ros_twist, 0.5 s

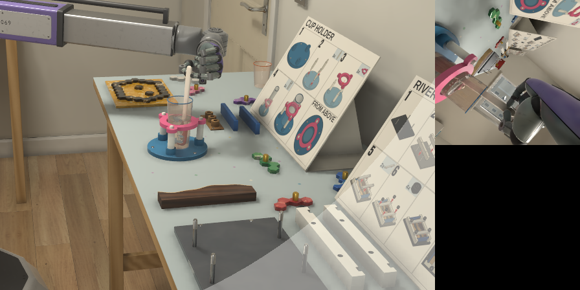R 734 -286 189, -69 -72 -2, 72 -69 0, 0, tips 17 37 104, 19 58 104, 7 33 70, -8 29 64, -17 31 56. Base. Camera 817 -1889 659, 0 93 -37, 100 2 4

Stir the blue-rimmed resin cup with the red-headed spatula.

twist: {linear: {x: -0.064, y: -0.031, z: 0.001}, angular: {x: 0.00, y: 0.00, z: 0.00}}
gripper: {position: 0.000}
thumb: {thumb_x: 0.000, thumb_y: 0.000, thumb_z: 0.000}
index: {index_x: 0.000, index_y: 0.000, index_z: 0.000}
middle: {middle_x: 0.000, middle_y: 0.000, middle_z: 0.000}
ring: {ring_x: 0.000, ring_y: 0.000, ring_z: 0.000}
little: {little_x: 0.000, little_y: 0.000, little_z: 0.000}
cmd_vel: {linear: {x: 0.000, y: 0.000}, angular: {z: 0.000}}
